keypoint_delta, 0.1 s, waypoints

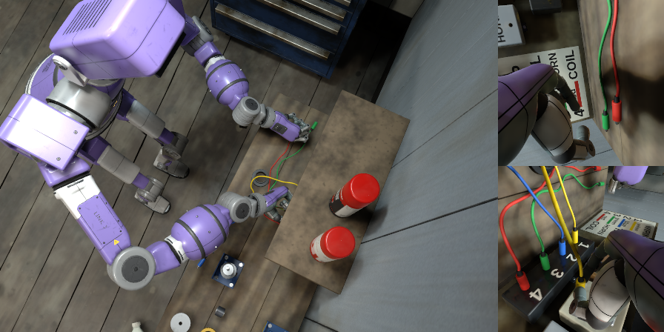R 170 1189 199, 73 52 -45, 37 25 89, 1, tips 18 34 107, 19 56 108, 7 45 62, -11 43 56. L 221 1266 511, 70 51 50, -58 0 81, 13, tips 17 -27 107, 17 -67 108, 6 -43 74, -10 -40 66. Base. Camera 1320, 3 96 28, 100 -3 0

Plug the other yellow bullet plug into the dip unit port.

R506502497501499502498497494t503525483i505479484m500500500r500500500 L500501500498499503503499495i500500500m500500499r500499499 B500500500
